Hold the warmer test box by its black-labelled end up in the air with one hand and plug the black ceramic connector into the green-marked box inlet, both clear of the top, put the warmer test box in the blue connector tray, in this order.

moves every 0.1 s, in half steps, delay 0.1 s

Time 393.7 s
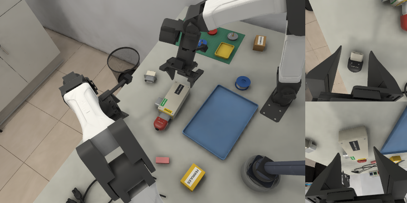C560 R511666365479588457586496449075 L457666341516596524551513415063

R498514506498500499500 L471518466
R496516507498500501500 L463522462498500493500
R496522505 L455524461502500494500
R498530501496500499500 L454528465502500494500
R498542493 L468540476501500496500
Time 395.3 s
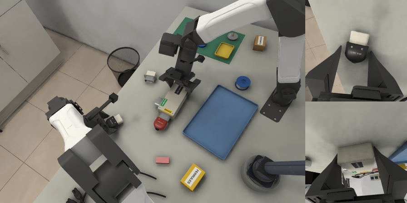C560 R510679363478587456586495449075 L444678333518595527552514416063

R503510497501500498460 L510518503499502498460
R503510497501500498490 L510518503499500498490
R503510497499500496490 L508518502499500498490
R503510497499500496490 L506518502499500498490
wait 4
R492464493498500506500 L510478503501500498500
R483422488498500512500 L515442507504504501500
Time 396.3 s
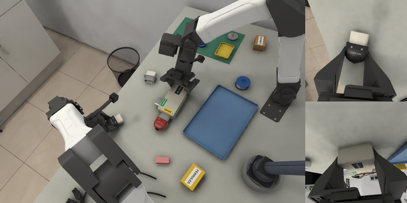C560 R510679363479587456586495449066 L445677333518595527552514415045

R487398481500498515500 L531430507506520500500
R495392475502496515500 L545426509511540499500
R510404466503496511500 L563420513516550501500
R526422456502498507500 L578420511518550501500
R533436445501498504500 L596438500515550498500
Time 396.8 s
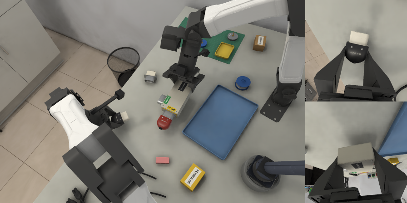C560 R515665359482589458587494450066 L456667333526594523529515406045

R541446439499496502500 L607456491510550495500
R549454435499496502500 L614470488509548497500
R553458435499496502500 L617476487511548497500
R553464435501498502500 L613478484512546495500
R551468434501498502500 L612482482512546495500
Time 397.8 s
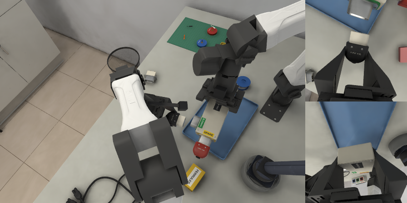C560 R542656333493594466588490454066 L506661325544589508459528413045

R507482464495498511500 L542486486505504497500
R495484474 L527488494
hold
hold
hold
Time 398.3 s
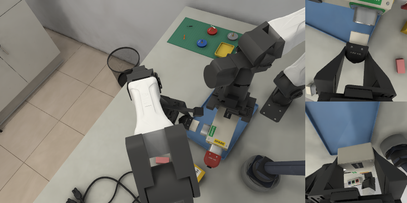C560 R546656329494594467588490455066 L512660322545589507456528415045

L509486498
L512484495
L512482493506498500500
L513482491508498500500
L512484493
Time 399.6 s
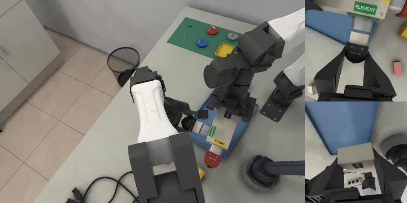C560 R546656329494594467588490455066 L515658320545589509457530415045

L512490495504498501500
L512492495504498501500
L515492492
L515492492
L511492493
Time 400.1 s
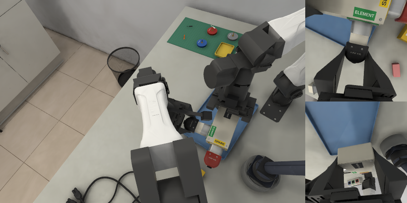C560 R546656329494594467588490455066 L517658319544589510457530415045

hold
hold
R451480498498506527500 L533484474494502492500
R419474507502512540500 L558474453486504483500
R378462524510520557500 L580464434478506470500
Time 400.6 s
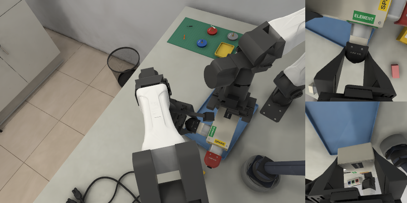C560 R545656329493594467588491454066 L518657317544590510458530415045

R335448542517532576500 L599452415467510459500
R299428563522542592500 L614438399455510449500
R269410581528550607500 L632422381444512437500
R251396592532556616500 L639414373439512433500
R242386600534560621500 L642408369435510430500
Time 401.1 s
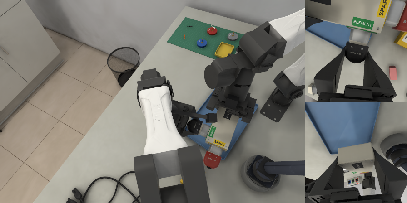C560 R543656329489594467588493452066 L520657315545589508457529415045

R242384600534560621500 L641408371435510430500
R252390596532556616500 L636412376439510433500
R303420570525540591500 L609434403455508449500
R369452540515522561500 L575458439474504469500
R441472509503508530500 L534480479493500489500
R501486482493496504500 L494496513507496504500
R524490470487492494500 L478502525512494510500
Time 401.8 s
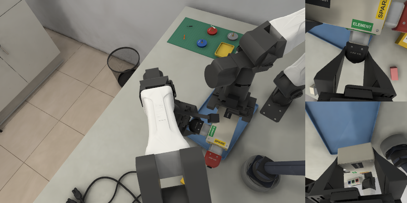C560 R546656329494594468589491455066 L519657317542590511457531415045

R533490468485492489500 L470502529513494512500
L475502528513494512500
R522490469485496493500 L480500523512496510500
R501488475487498502500 L493498510507498504500
R482488482491500510500 L504494499502498499500
R479486485492502512500 L507494498501498498500
R479486485
hold
hold
L502494499501498498511
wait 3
R477486485492500512500 L492486500
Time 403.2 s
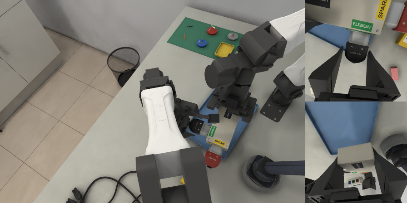C560 R546656329493594467588491454066 L519657317543590511457531415056

R475486486 L470472501
R475486486492500514500 L447458490503498503504
L426452467508496509500
R482484490489500515500 L424460441512494516517
R492482500485504521500 L430472429518492522500
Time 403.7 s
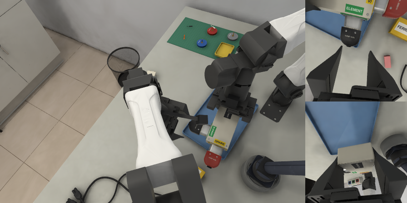C560 R546656330493594467588491454066 L506650312538591515458532415074

R505486512482508526500 L441488418518492522500
R515494526481512530500 L447498413516492522500
R520506531480514532500 L450498422513492519500
R520518531480516532500 L461496436509494513500
R512526522480514532500 L475496453503496509500
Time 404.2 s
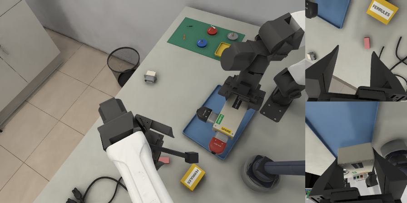C560 R556661339480590462582495443066 L494648294522593530459536416074

R502528515483510530500
R489522507486506527500 L499502483499500502500
R479512502
R470502497 L501502490
hold
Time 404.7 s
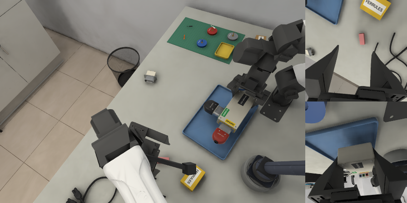C560 R562670343473587459578495437066 L492647291519593530459536416074

hold
R464480489
hold
R464486489494496519500
R464496489495496515500
R466504490496496513500
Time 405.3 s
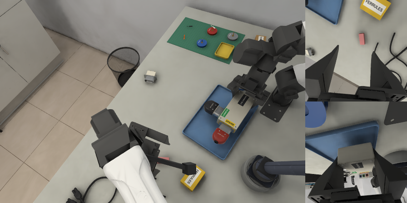C560 R562671343472587459578496438066 L492647291519593530459536416074

R466510490496496513500
R467510490
R467508490
R467506492495498515500
R468502495496498513500
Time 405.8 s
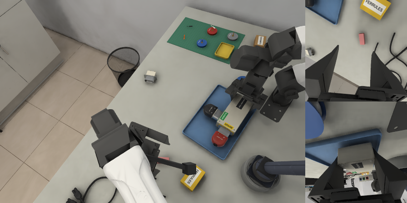C560 R563677343474588460578495438066 L492647291519593530459536416074

R474502496497498511500
R488504498498500506500
R496506499499500502500
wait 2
R496506499499500502510
hold
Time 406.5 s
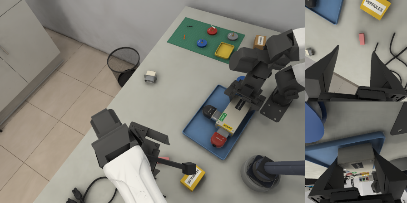C560 R562678343474588460579496438074 L492647291519593530459536416074

hold
R498504499
R498500499
R497478503499500502500
R496452507499500504500
R495424511
R499410510
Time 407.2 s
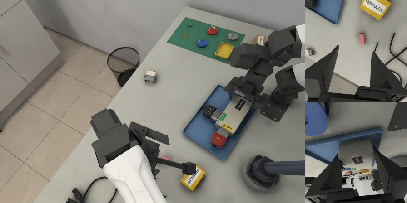C560 R562671345473588460578496438075 L492647291519593530459536416074

R506408508498500501500
R508412507496500499500
R509424505
R506440502
R504464499
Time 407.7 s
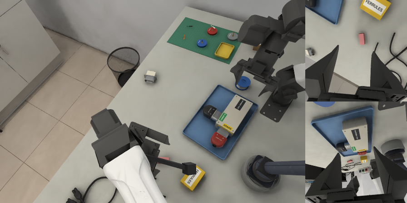C560 R564653347473588460578495438075 L492647291519593530459536416074

hold
hold
hold
hold
hold
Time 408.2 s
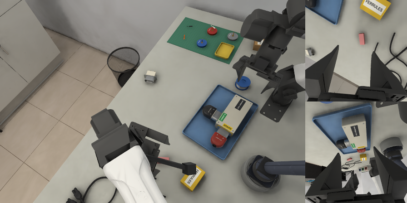C560 R564651347473588460578496438075 L492648291519593530459536416074

hold
hold
hold
hold
hold
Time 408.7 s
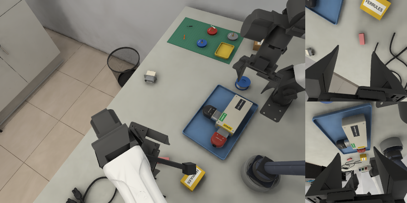C560 R564651347473588460578496438075 L492648291519593530459536416074

done
